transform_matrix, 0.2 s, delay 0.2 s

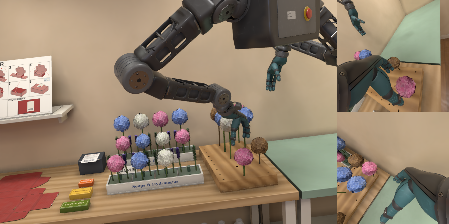R 250 -395 340, -25 49 -84, 77 -43 -48, 96, tips 15 -12 123, 21 106 124, 4 106 125, -13 107 122. L 145 40 200, 0 0 -100, -11 99 -1, 83, tips 15 2 125, 24 -95 125, 6 -96 125, -10 -40 66. Base. Camera -635 1067 617, 74 -64 -21, -67 -74 -11
right matrix: 0.591 0.766 -0.255 0.250 0.762 -0.426 0.488 -0.395 0.265 -0.482 -0.835 0.340; gripper: 0.096; thumb: 0.015 -0.012 0.123; index: 0.021 0.106 0.124; middle: 0.004 0.106 0.125; ring: -0.013 0.107 0.122
left matrix: -0.994 -0.109 0.004 0.145 -0.109 0.994 -0.005 0.040 -0.003 -0.005 -1.000 0.200; gripper: 0.083; thumb: 0.015 0.002 0.125; index: 0.024 -0.095 0.125; middle: 0.006 -0.096 0.125; ring: -0.010 -0.040 0.066
base: 0.000 0.000 0.000

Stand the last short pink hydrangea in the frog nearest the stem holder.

right matrix: 0.591 0.766 -0.254 0.250 0.762 -0.426 0.488 -0.395 0.265 -0.482 -0.835 0.340
left matrix: -0.997 -0.081 -0.003 0.137 -0.081 0.997 -0.004 0.034 0.003 -0.004 -1.000 0.191; gripper: 0.084; index: 0.024 -0.096 0.125
